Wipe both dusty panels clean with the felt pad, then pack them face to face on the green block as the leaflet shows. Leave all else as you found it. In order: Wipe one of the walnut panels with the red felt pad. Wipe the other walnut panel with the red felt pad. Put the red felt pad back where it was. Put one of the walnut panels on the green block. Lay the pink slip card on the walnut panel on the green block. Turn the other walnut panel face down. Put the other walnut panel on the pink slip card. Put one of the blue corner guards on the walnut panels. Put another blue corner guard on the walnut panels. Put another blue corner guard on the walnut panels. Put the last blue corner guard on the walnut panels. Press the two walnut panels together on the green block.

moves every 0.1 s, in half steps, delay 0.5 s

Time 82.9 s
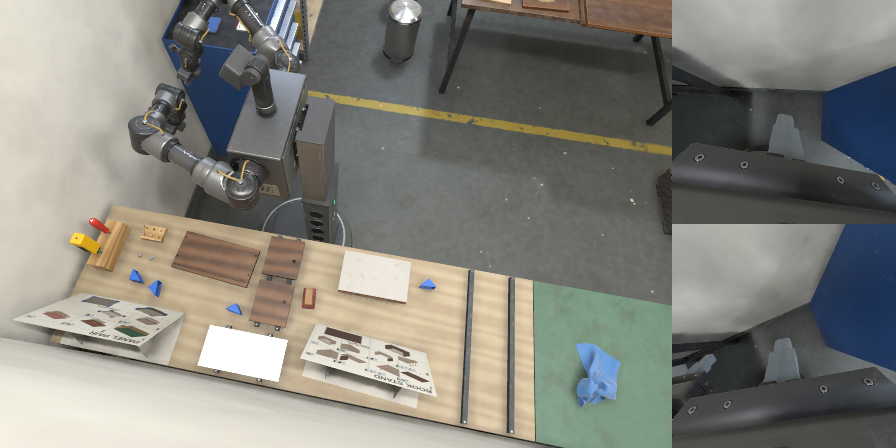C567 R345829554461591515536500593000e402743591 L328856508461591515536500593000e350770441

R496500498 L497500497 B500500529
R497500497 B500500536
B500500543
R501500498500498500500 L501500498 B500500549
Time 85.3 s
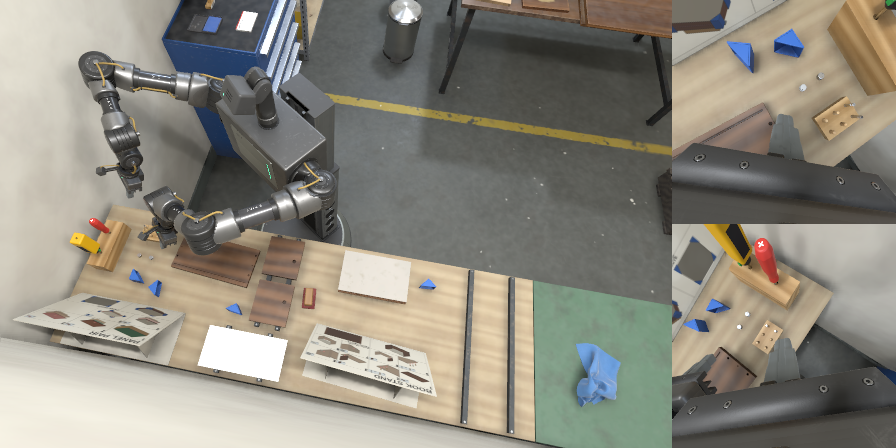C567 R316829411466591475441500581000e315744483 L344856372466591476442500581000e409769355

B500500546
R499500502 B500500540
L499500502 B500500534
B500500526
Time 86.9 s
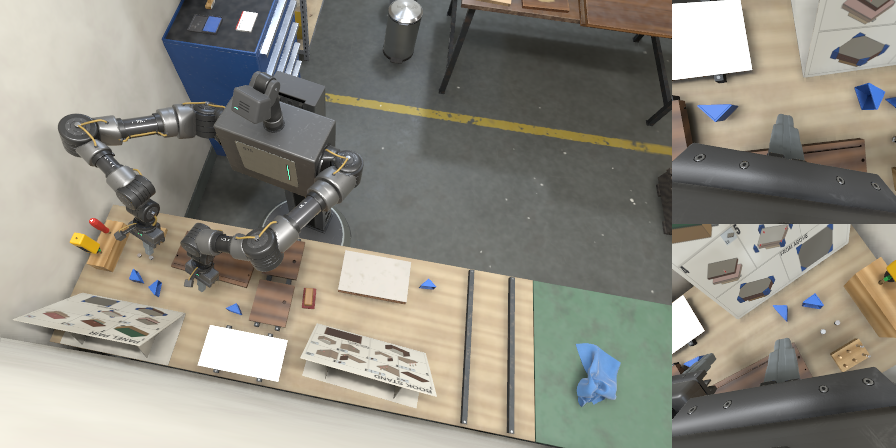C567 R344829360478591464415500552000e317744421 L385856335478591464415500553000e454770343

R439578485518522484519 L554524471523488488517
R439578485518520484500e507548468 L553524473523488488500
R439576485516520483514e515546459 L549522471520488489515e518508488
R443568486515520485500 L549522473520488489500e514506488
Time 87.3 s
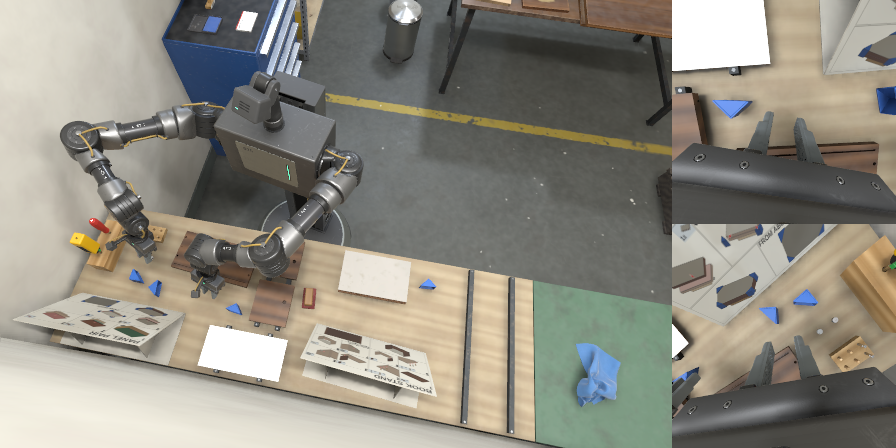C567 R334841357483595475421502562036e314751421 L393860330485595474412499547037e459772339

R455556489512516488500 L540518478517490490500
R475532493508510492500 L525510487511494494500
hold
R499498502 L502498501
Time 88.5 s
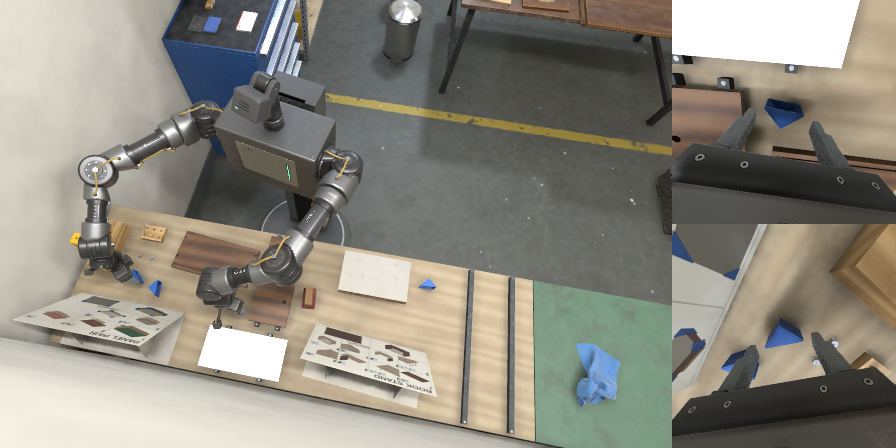C567 R312868352500600500440500580074e319771407 L412868320500600500405500533074e467777333

R500512500499500502479 L502514501499500502479
R502504501 L502504501
R502502501500500500500
L500502500
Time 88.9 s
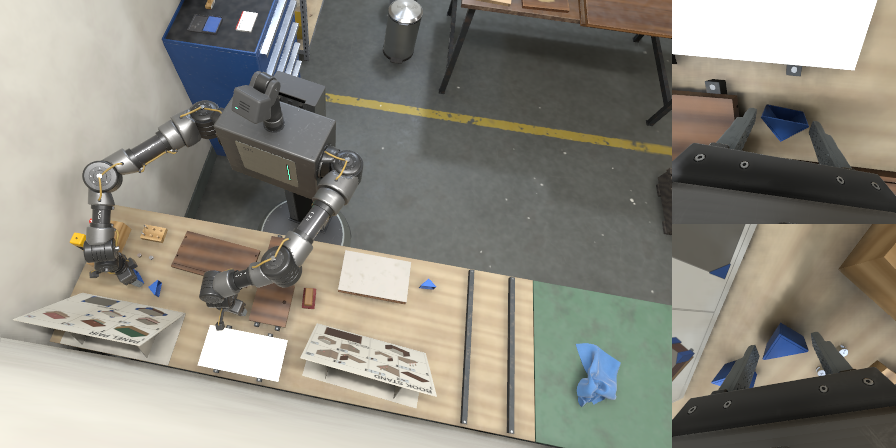C567 R313877351500600500441500581074e320777406 L412877320500600500405500532074e466782334

hold
hold
L500500500500500500493
hold
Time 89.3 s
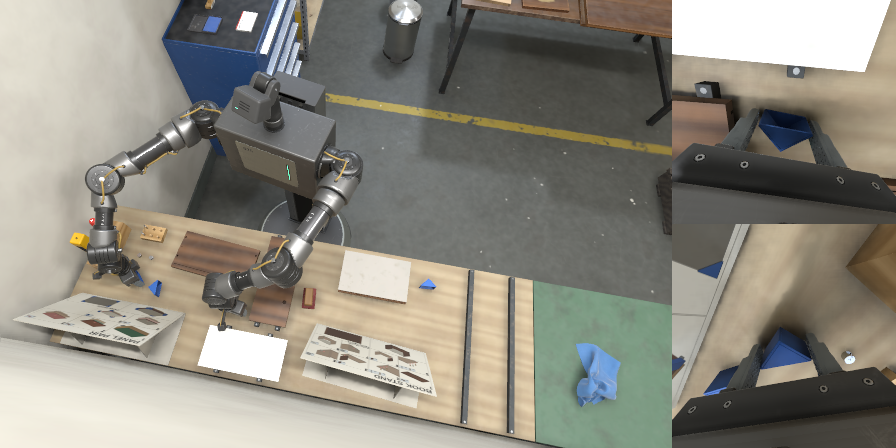C567 R313880351500600500441500581060e320780405 L412880320499600500405499532060e466786334

hold
R500476500 L500474500
R502448501 L503444499
R511430500 L514426497
R523424497 L529422497e535428480
R541426491e504450502 L553428492e552426475
R555434489 L571438487
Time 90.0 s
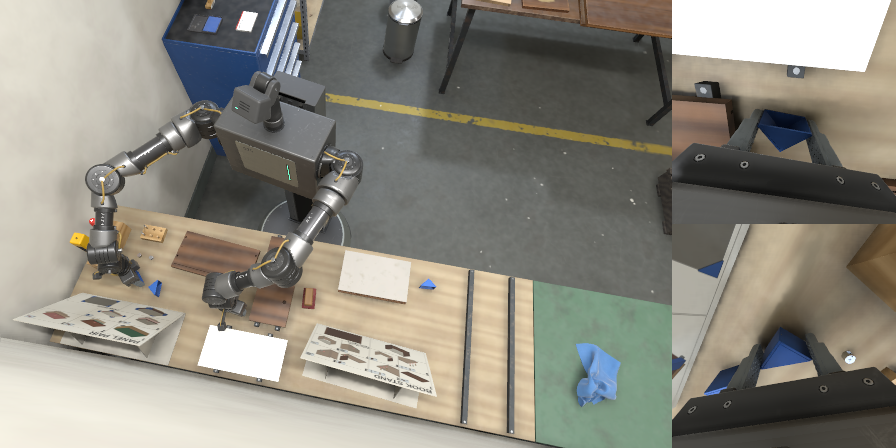C567 R313880351500600500441500581060e320780405 L412880320499600500405499532060e466785334

R554448486 L569452486
R544464488 L557468489e553468483
R524482495 L528484495e524474495
L506494501e504490500
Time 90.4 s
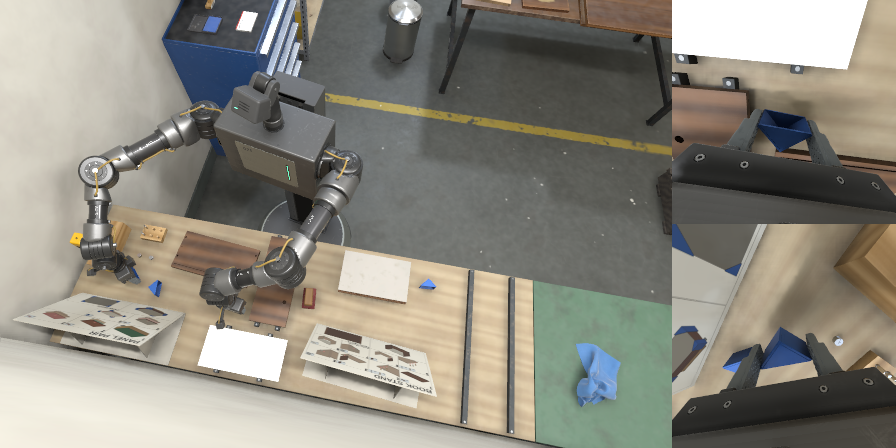C567 R315867351500600500441500581060e319771407 L415866320499600500405499532060e471774331

hold
hold
hold
hold
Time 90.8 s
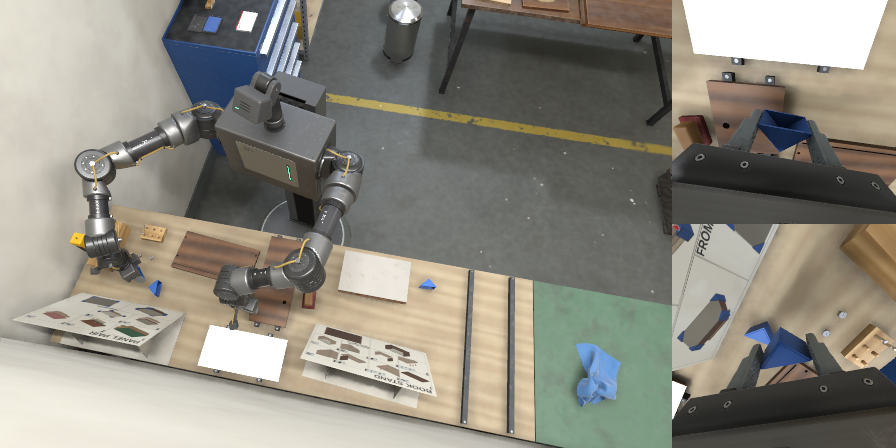C567 R326855349500600500441500581060e321763406 L429855318499600500405499532060e486764326

R503498499 L503500499
R501500498
hold
hold
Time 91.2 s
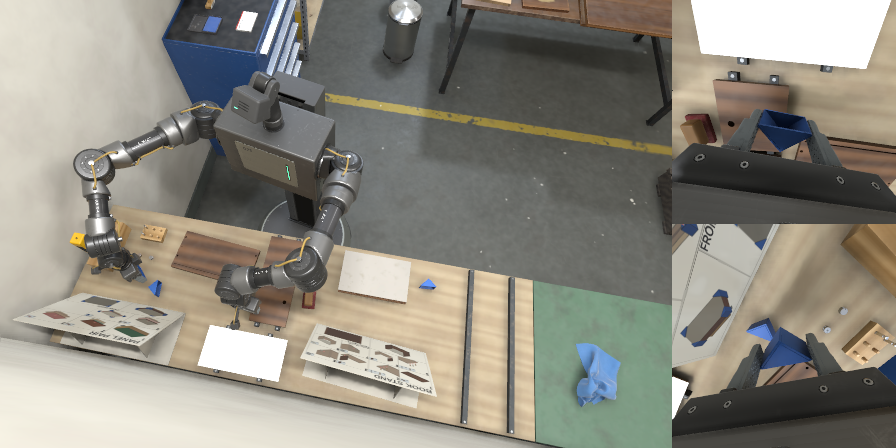C567 R326855349500600500441500581060e321763406 L430855318500600500405500532060e486763326

hold
B497500501
B488500503
B475500505
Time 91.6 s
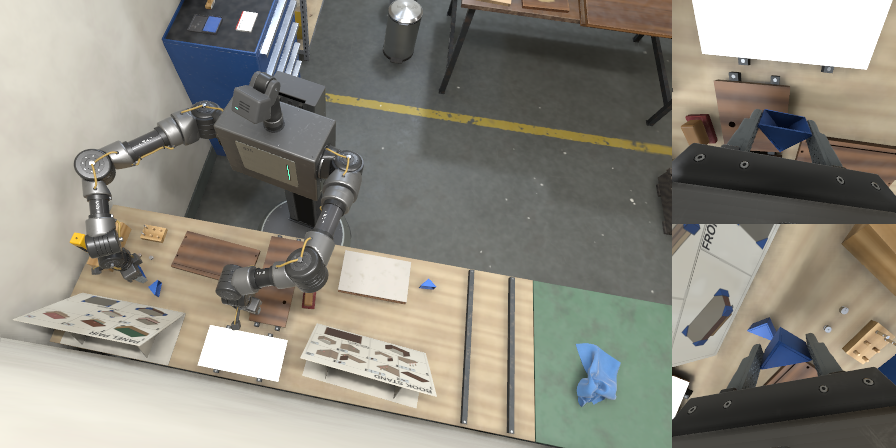C567 R327855349500600500441500581060e321763405 L430855318499600500405499532060e487763326

L504494506 B462500507
B452500510
B443499512
B438499513
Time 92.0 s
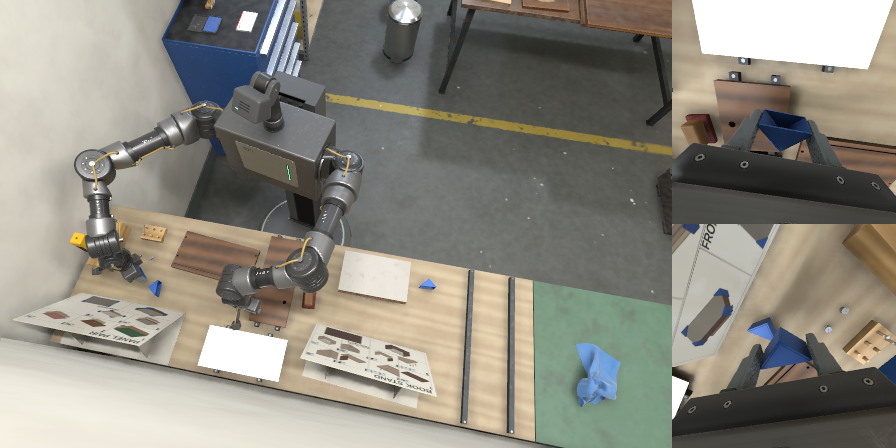C567 R327855349500600500441500580060e321763406 L430855318500600500405499532060e487763326

B438499511
B440500510
B444500510
B452500510
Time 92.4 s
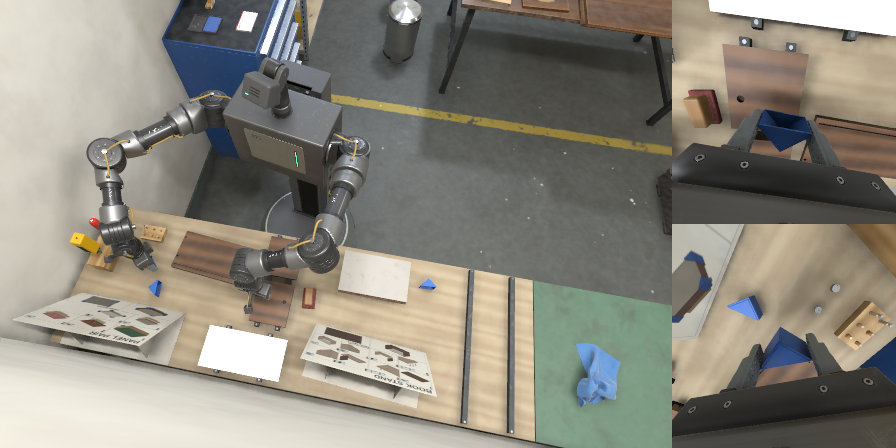C567 R336855362500600500439500579060e328763417 L440855334500600500404499529060e495763341

B462500509
B474500505
B488500503
B500500506
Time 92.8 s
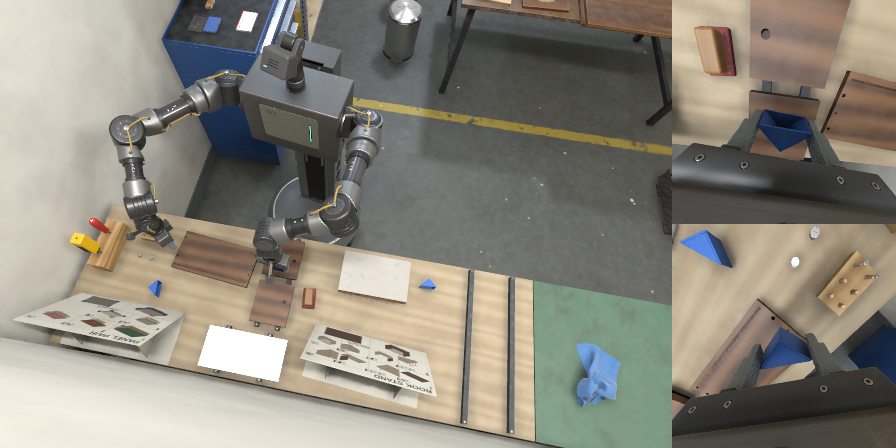C567 R349855383500600500436500577060e339763437 L454855359499600500403499526060e509763367

B511500517
B520500532
R507500494 L504502495 B527501546
L507502494 B534502558
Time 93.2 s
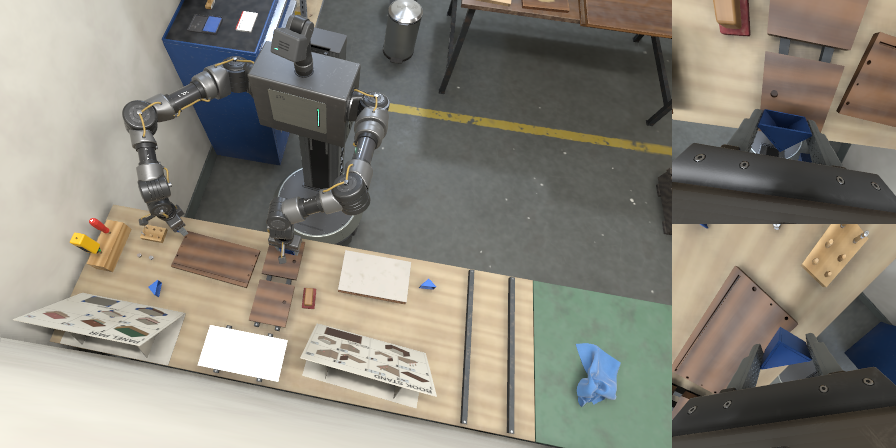C567 R356854395500600499434500576060e346763450 L462854373499600500403499524060e517763384

L506502496 B538502565
R502502494 B540502568
L499500502 B541503571
R502498501 B539502567
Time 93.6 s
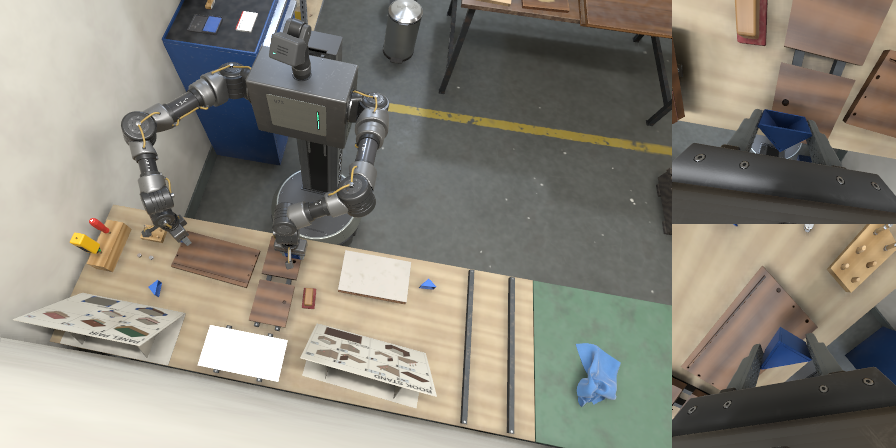C567 R362855381500600500430501571060e348763440 L469854366500600500402500517060e522763383

B535502558
B529501550
R497498503 B521501537
B512501521
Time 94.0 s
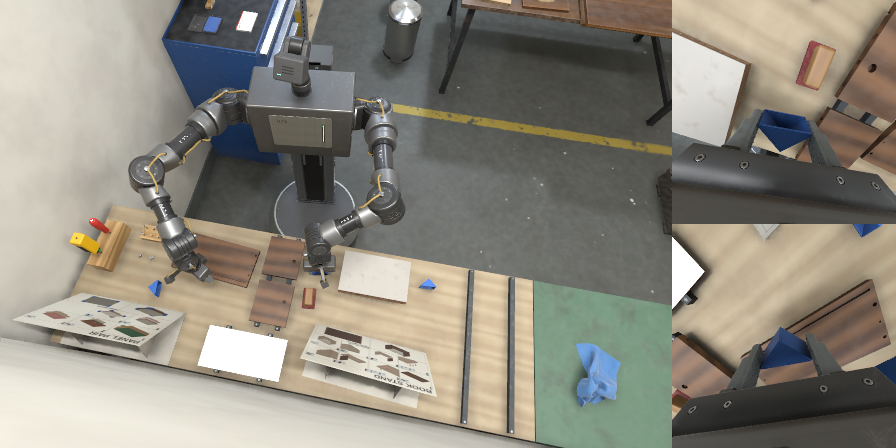C567 R389855343500600500417500555060e362763400 L496855350499600500400499497060e544763378

R495498507 L496496505
R492498508 L494496504
hold
R500498500
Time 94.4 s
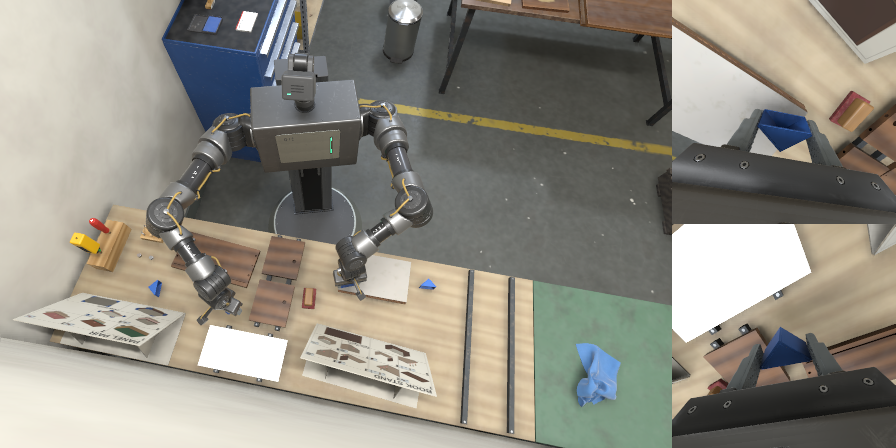C567 R416855315500600500409500540060e381763365 L521855340499600500402499480060e564763376

hold
hold
hold
hold
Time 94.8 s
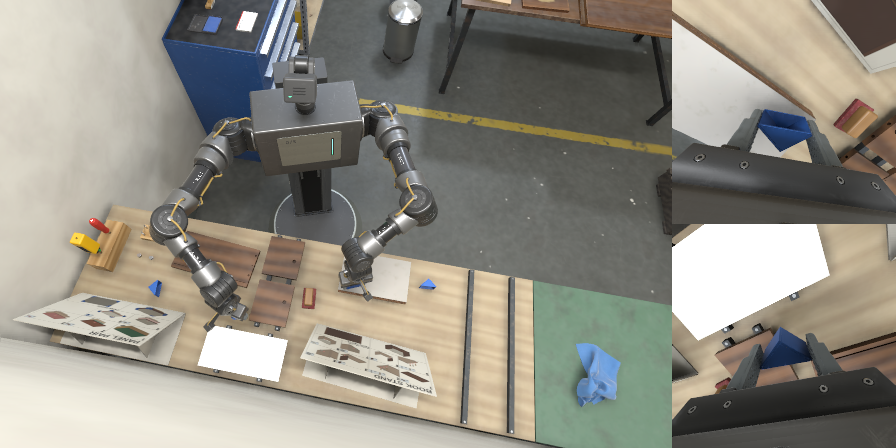C567 R419855313500600500408500538060e385763359 L523855340499600500402499478060e568763376

hold
hold
R538502508500506500500 L526500511500514500500
R575502517500514500500 L553500523500528500500
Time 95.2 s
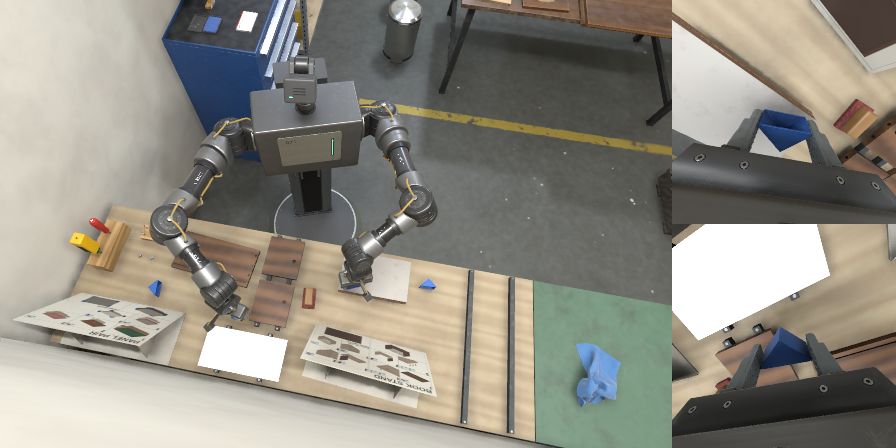C567 R419855313500600500408500538060e385763359 L524855340499600500402499478060e568763376

R598502525500518500500 L568500529500536500500
R603500524500518500500 L572502531500536500500
R601502524500518500500 L570500530502538501500
R597504522500518500500e572494485 L568500529502538501500
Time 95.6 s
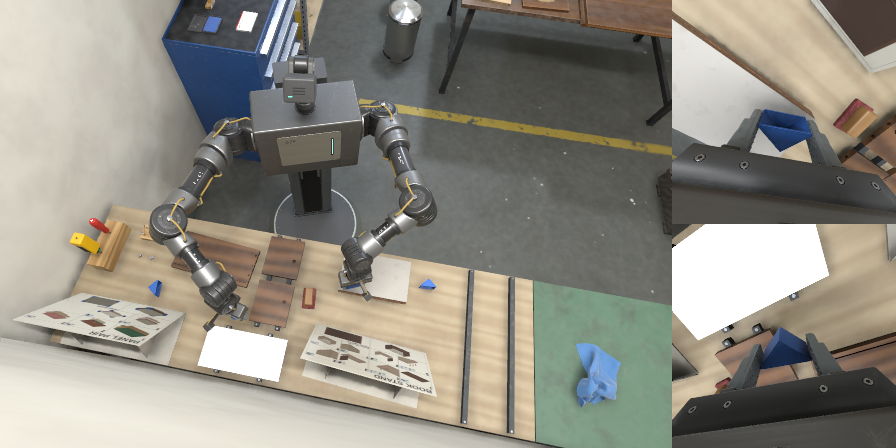C567 R420855313500600500408500539060e385763359 L524855340499600500402499479060e568763376

R599504523500518500500e577490487 L570502530500538500500
R601502524500518500500e578496490 L570502530500538500500
R603502524501518498500e577508492 L572502531500538500500
R600504521501518498500e580510495 L570504530500538500500
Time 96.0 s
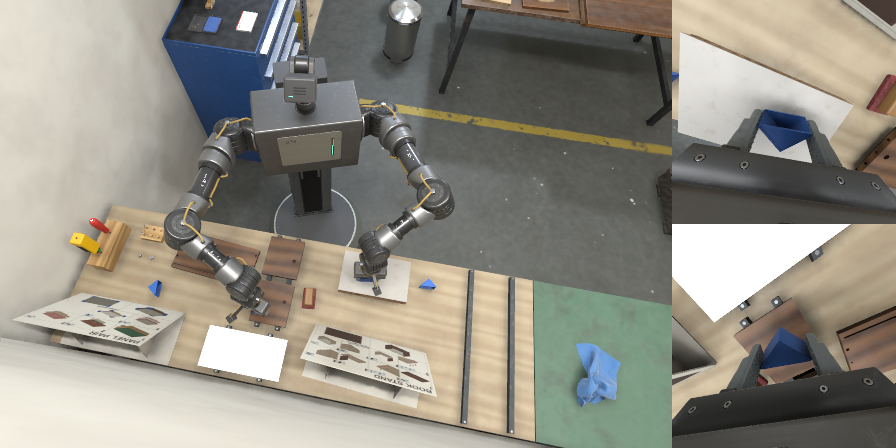C567 R441855318500600500414500551060e395765356 L538855347499600500400499506060e580761381

R597504522500518500500 L567504531500536500500
R599504523500518500500e587504505 L568504529500538500500
R601502524500518500500e591496511 L570506530500538500500
R599502523498518499500e591500515 L569508532500536500500
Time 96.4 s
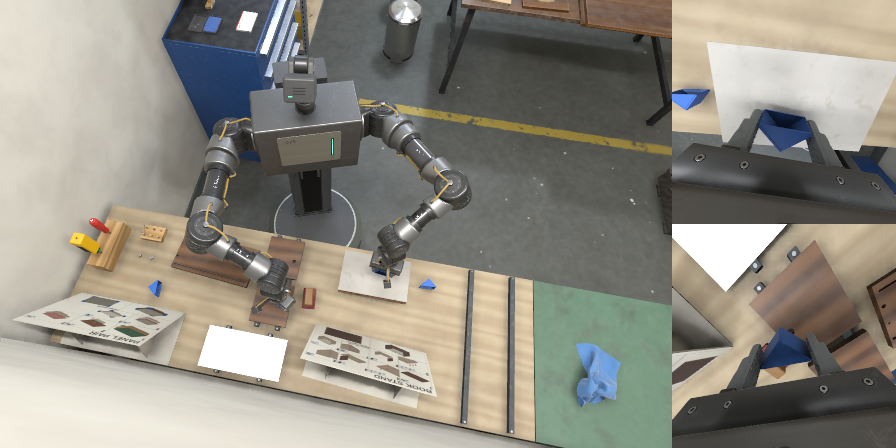C567 R462856324500600500422500562060e411764353 L553855353499600500406499534060e594759388

R597506522498516499500 L567508531500538500500e552512546
R587514520500516500500 L564514528500536500500e548520545
R563532516500512500500 L550532519501530498500
R535550509500506500500 L532552512501520498500
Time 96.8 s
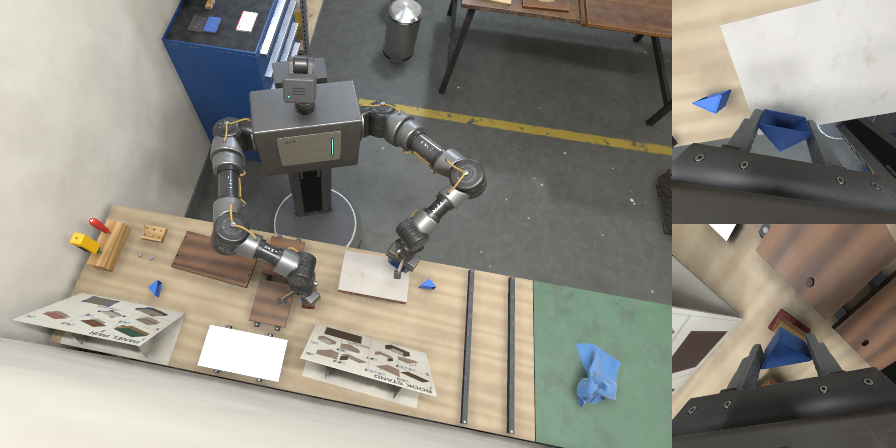C567 R483857329500600500431500572060e430766353 L568856360499600500420499559060e606758397

R514556504 L512558503
R504550502 L498554499
R500530500 L496532500498500499500
hold
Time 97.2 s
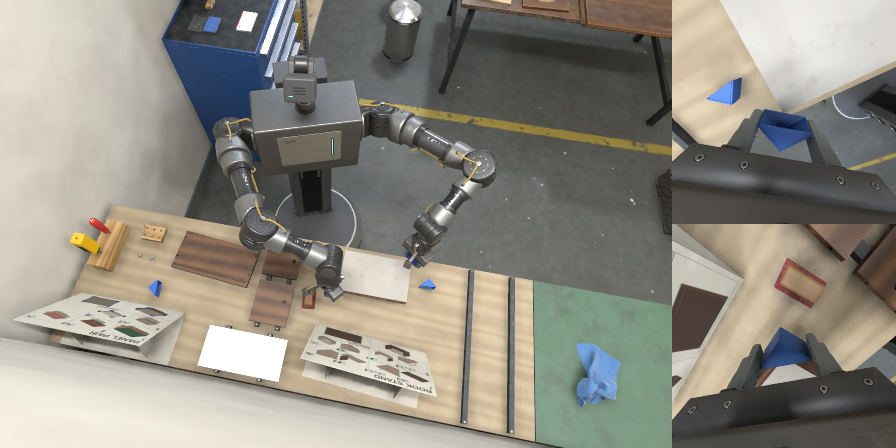C567 R503859334500600500440500580060e449768358 L582859367499600500438499579060e617760407

hold
hold
hold
L501500498
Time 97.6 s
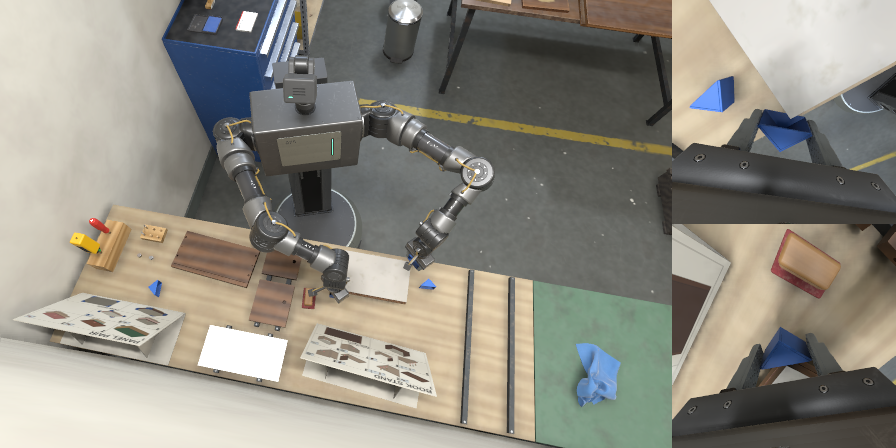C567 R506870335500600500442500581060e456776360 L585871367499600501443499582060e618767407

R497500501
R496500500
hold
hold
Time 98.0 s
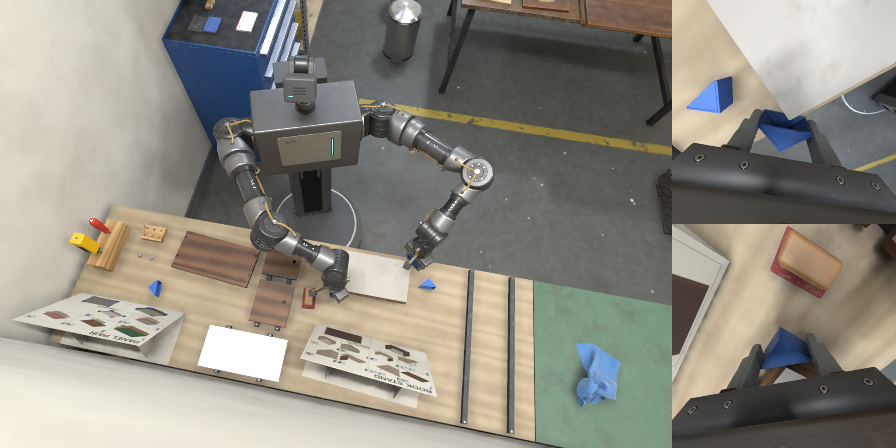C567 R507871335500600500442500581060e456777360 L584871368499600500443500582060e618768407

hold
R505500504 L494500499500502500500
R511500509 L486498496
R515500511 L483498493
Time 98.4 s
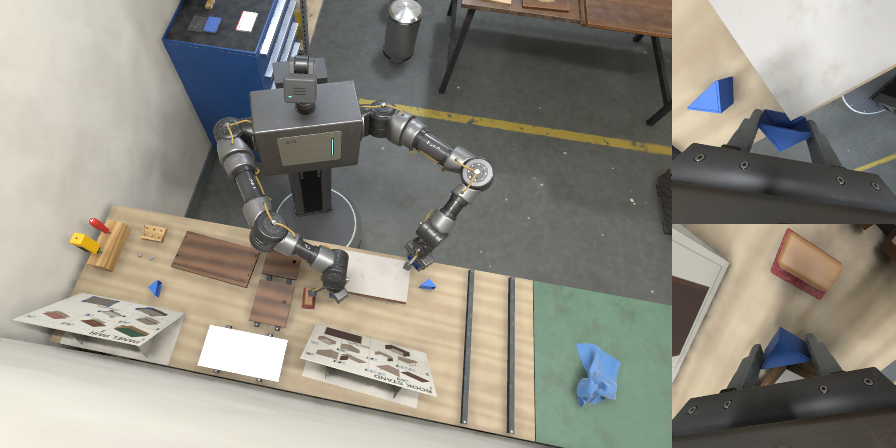C567 R506871335500600500441500581060e455777360 L585871368499600500443500582060e618768407

R515500511 L484498491
R510500507 L490500493
hold
hold
hold
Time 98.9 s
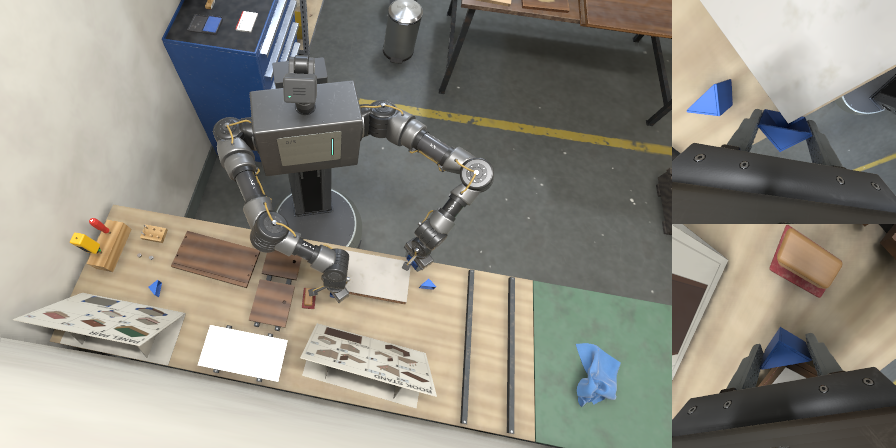C567 R508871337500600500442500581060e457778361 L583871367499600500444500583060e617768405

R508500506 L490500493
R519500512 L480500487
R520500513 L480500487
R517500512 L483500488
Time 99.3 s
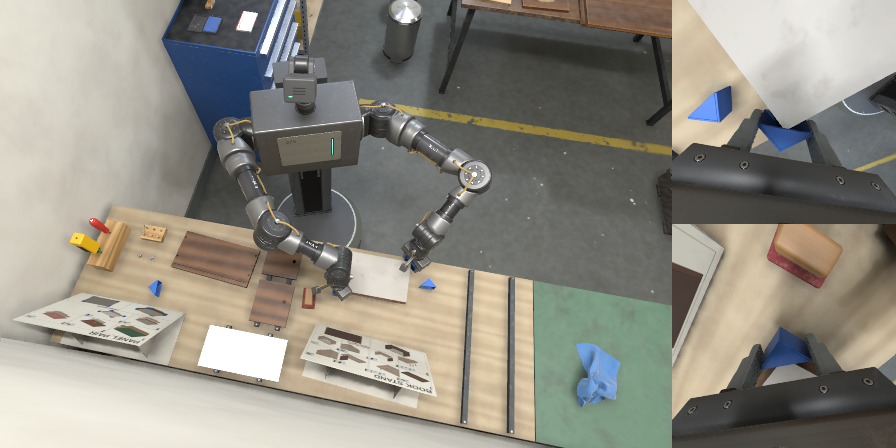C567 R509871338500600500442500581060e458778361 L581871366499600500444500583060e616768404

R514500508 L486500492
R514500508 L487500494
L491500496
hold
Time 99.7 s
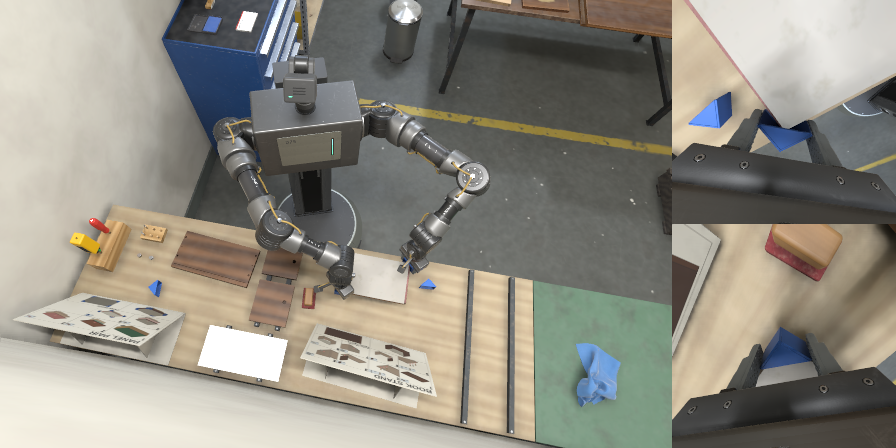C567 R512871339500600500442500581060e459778362 L579871364499600500444500583060e614768403

hold
R503500503501498498510 L496500498499500502510
R501500503501498498516 L498502499499500502516
L500502500
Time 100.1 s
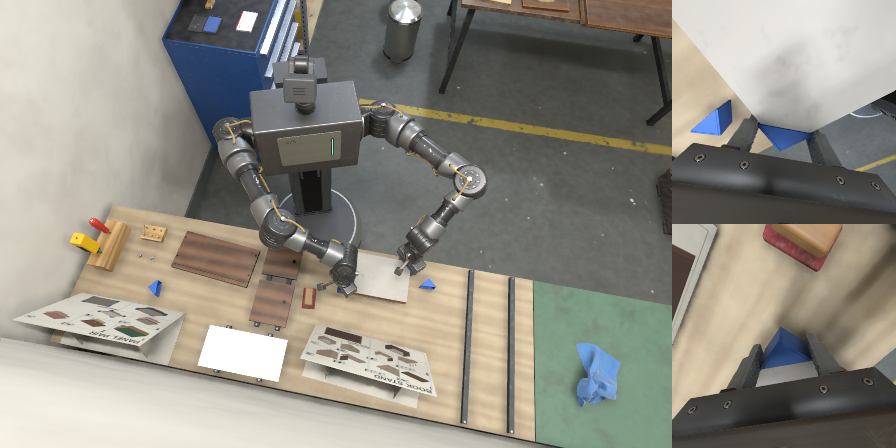C567 R514871340499600500442500581060e462778363 L577871363500600500444500583060e612769400

hold
hold
R498496499 L500494500
R498474499 L500472500
R500448500 L500448500
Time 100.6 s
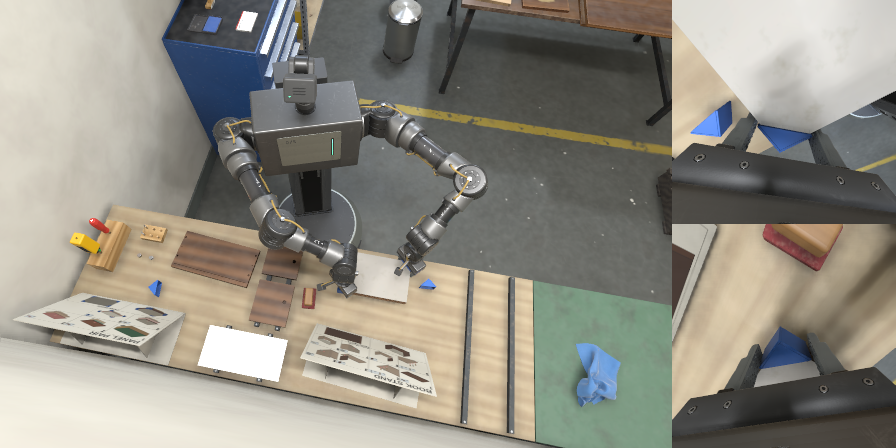C567 R514871341500600500442500581071e462778363 L577871362499600500444500583074e612769400

R499438502 L499440502
R497444501 L499446502
R498468499 L500468500
hold
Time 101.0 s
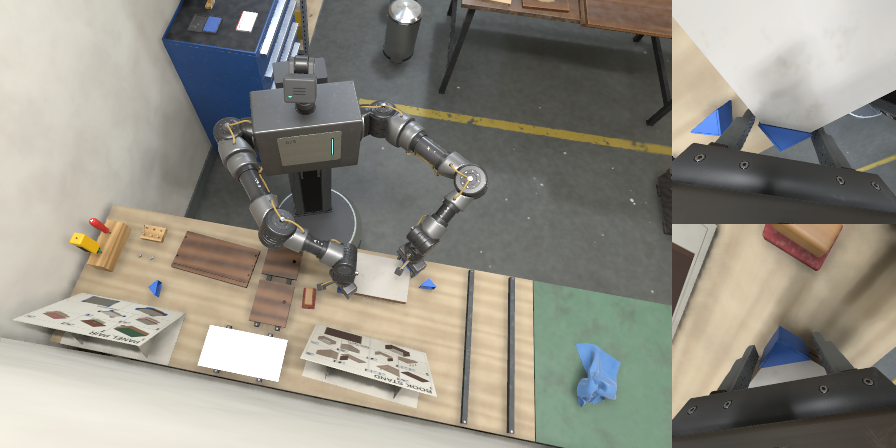C567 R514870341500600500441500581076e461778363 L577870362499600500444500583076e612769401

L500500500
L500500500
hold
hold
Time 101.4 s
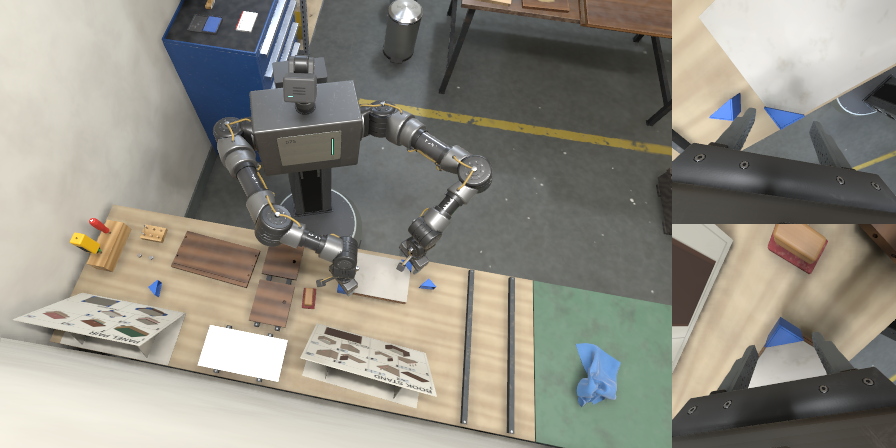C567 R514858341500600500441500581076e460771362 L577859363499600499444500583076e613762403

R499498502 L498500499
L496500498
Le493494495
hold
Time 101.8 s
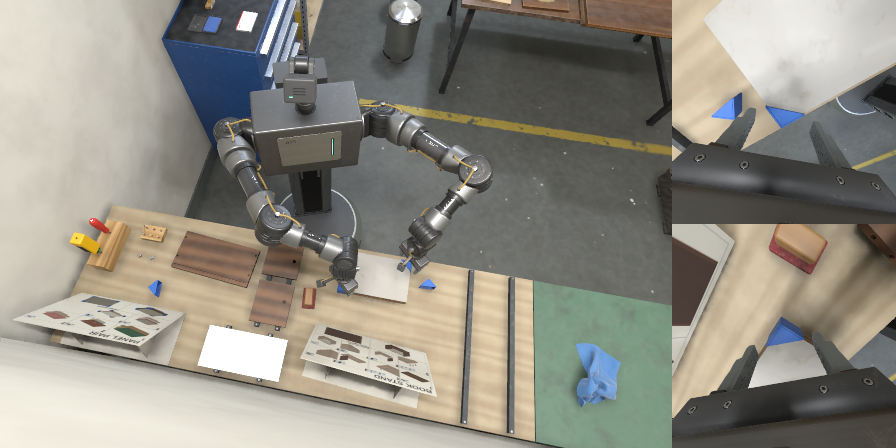C567 R514858340500600500441500581076e460770362 L577858362499600500444500583076e613761403

hold
hold
R464500502500504500500 L504496495500478500500
R428500502500508500500e423476471 L510492491500454500500
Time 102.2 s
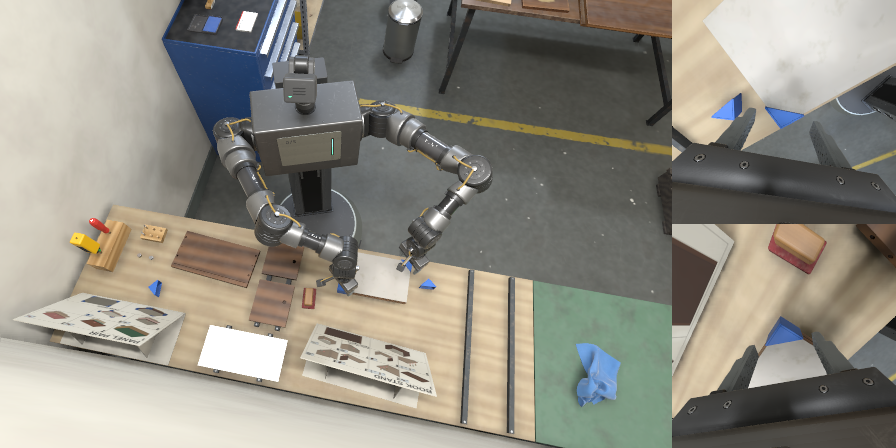C567 R514858341500600500441500581076e460770362 L576858362499600500444500583076e613761403

R404500500500510500500e406470471 L511490489500442500500
R398498504500510500500 L511488489500436500500
R400498505500510500500 L513488490500436500500
R401500503502510501500 L515490489500436500500
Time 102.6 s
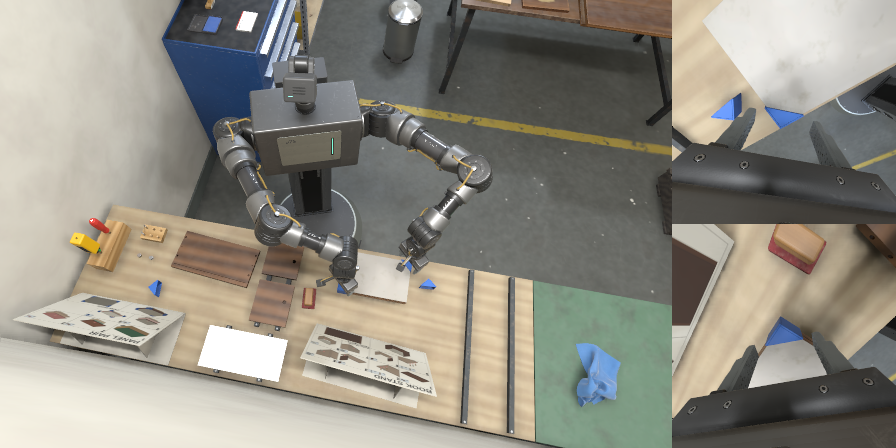C567 R513858341500600500441500581076e460770362 L577858362499600500443500582076e613760403

R401502503502510501500 L514492488502436501500
R399500502502510501500 L514490488502436501500
R399500502500510500500e405490503 L514490488501436498500e500496500
R399500502500508500500 L514488488501436498500
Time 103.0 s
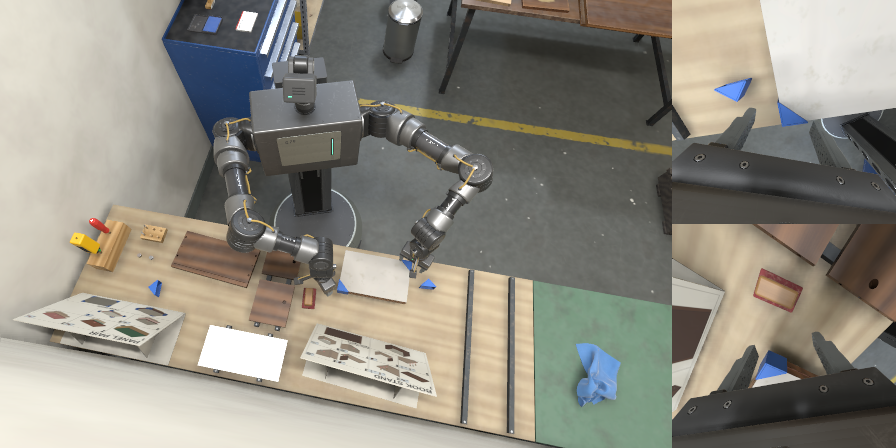C567 R493858341500600499448501585076e441765356 L579856360499600500413499549076e614761404

R401500503502508501500 L513490490500436500500
R402500501500510500500 L513494490500436500500
R399500502500510500500 L514496488500436500500
R401500503502510501500 L511498489500436500500e494488498
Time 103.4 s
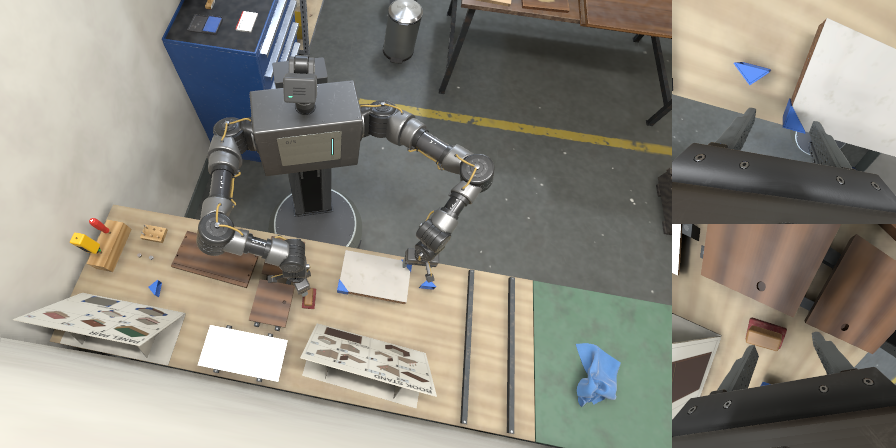C567 R471858341500600500454500589076e419765353 L583854357499600500400499503076e615762404

R401502503502510501500e419496531 L512502492501436498500e493490495
R399502502500510500500e420496535 L513504490501436498500e497502497
R402504501499510502500 L510510491500436500500e501512498
R403506502499510502500 L510514491500436500500
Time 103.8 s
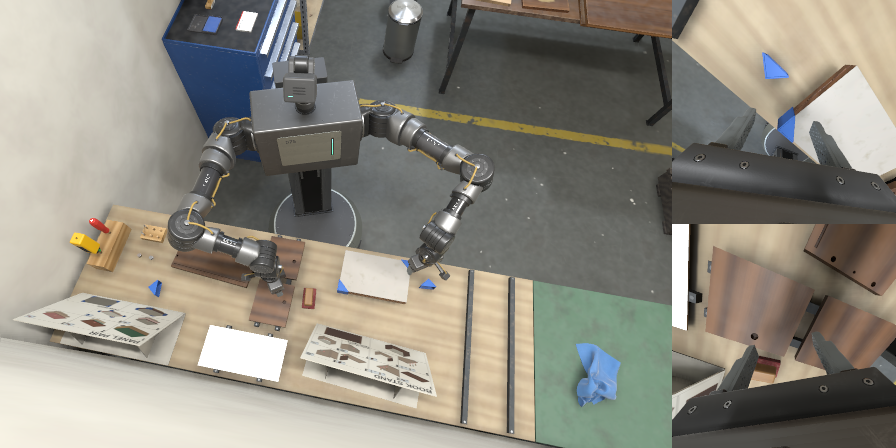C567 R449858341501600500461501592076e398764355 L585852355499600500410499456076e615762404

R401506503500510500500 L510516491500436500500
R399508502500510500500 L510516491500436500500
R399510502500510500500 L509516493500436500500
R401510503500510500500e442504549 L509516493500436500500e499504497
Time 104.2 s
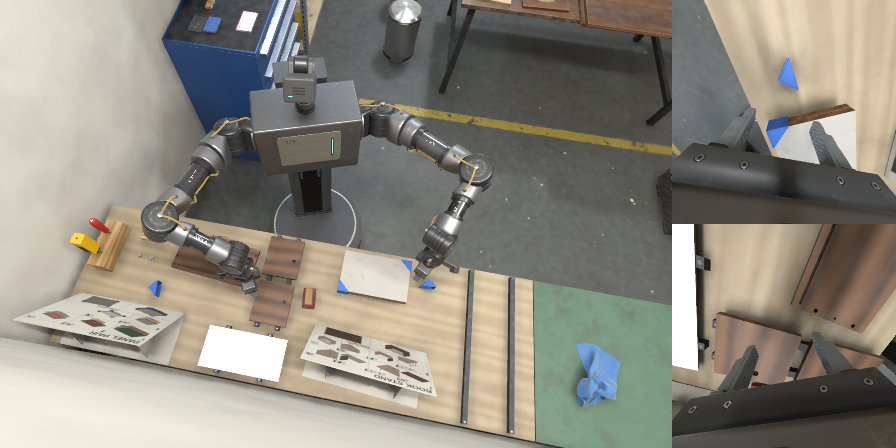C567 R425859340500600500469500595076e375764363 L588853353499600500447500415076e614762404

R402510501500510500500 L509516493500436500500e492500492
R402508501499510502500 L510514491500436500500e494508493
R401510503499510502500 L510518491500436500500e496518494
R401512503500510500500 L510516491500436500500e501520498
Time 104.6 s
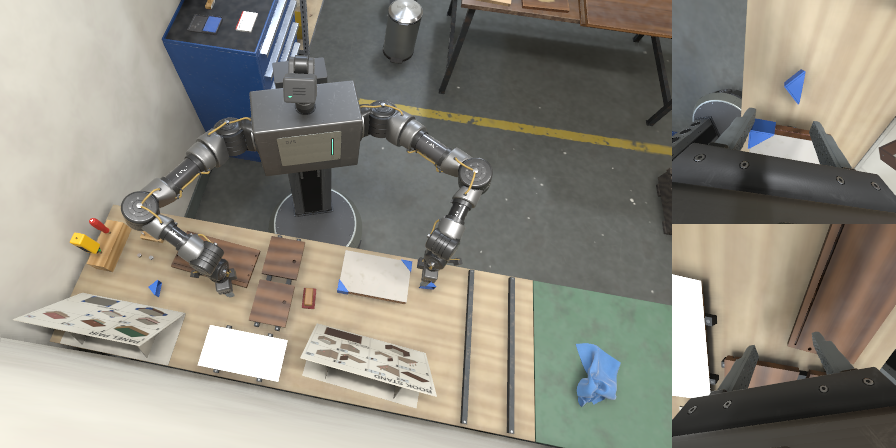C567 R403860340501600500476500597076e358766373 L591857351499600500492500400076e615767403

R402512501500510500500 L509516493500436500500e499518497
R402510501499510502500 L511516494500436500500
R401510503499510502500 L510516491500436500500
R401510503500510500500 L510516491500434500500
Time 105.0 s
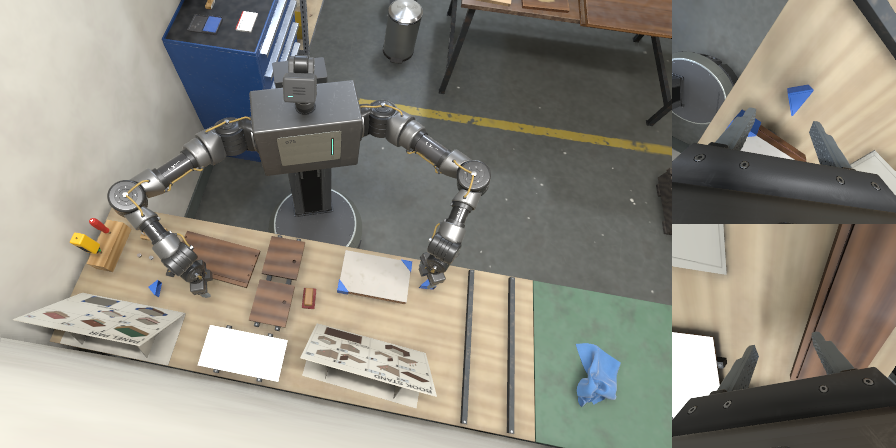C567 R384862340500600500482500598076e350767381 L593860350499600500534500406076e614768402

R403512502500510500500 L508516492500436500500e496504494
R403512502499510502500e488512517 L509516493500438500500e493502495
R408510502499508502500e493518512 L509514493500444500500e497512497
R420508503500508500500 L509514495500454500500e499514497
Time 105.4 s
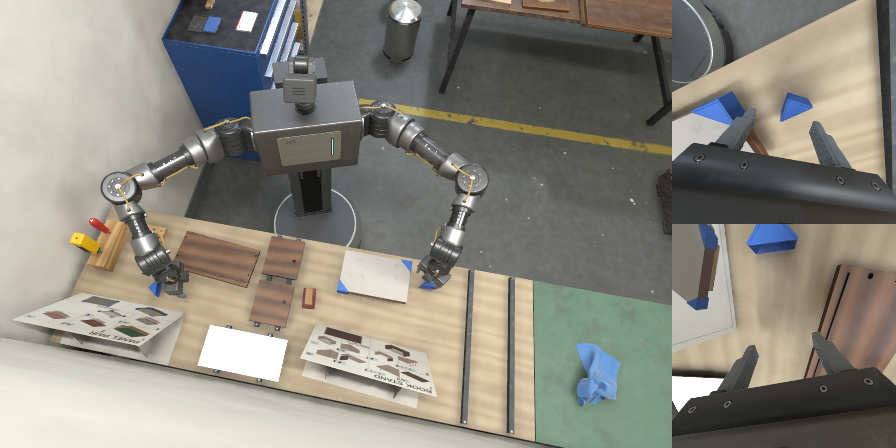C567 R360865340500600500491500600076e340770392 L595864348499600500578501437076e614773401

R454502500 L504506495500474500500e499508497
R485502500
hold
hold
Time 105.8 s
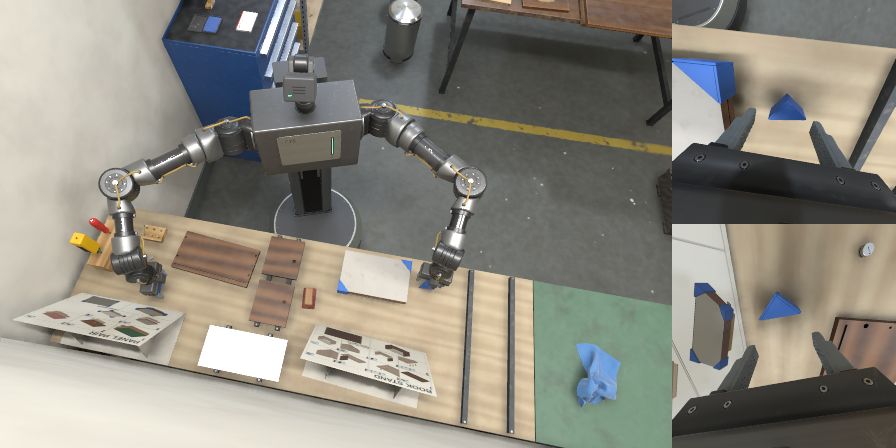C567 R341868340500600500497500600076e338772395 L597867346499600500597501474076e613774400

hold
hold
hold
R503500499
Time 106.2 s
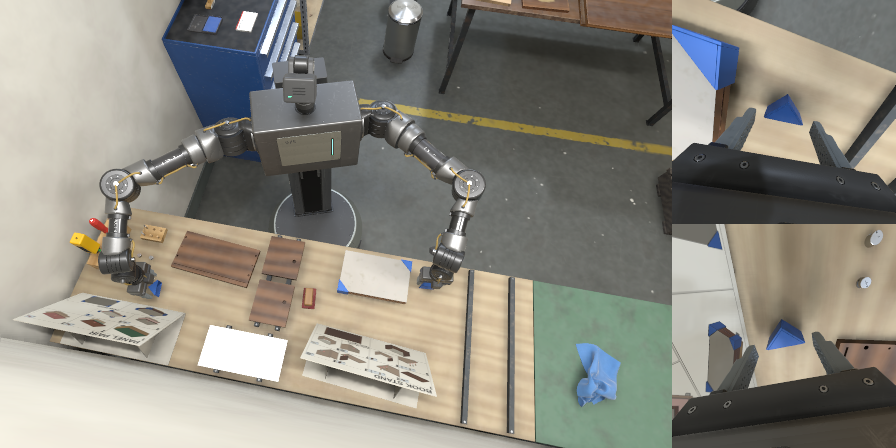C567 R333868340501600500500500600076e337774396 L598868345499600500600501490076e612776400

hold
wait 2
R502522501500502500500 L500522500
R502544501 L500544500
R502552501502502501500 L501552498
